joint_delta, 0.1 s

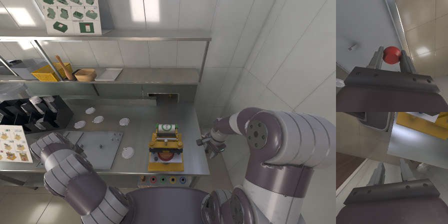R joints 9 -7 30 121 0 37 57, 317 -225 292, -1 0 -100, 91 41 -1, 43. L joints 55 61 20 56 0 42 1, 358 614 96, 1 2 -100, -82 57 0, 46. Torso joints 850. Base. Camera 24 3 880, 72 0 -69, 0 -100 0

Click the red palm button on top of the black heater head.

R499500500500501500500500 L468362575642499429483490 B500500500
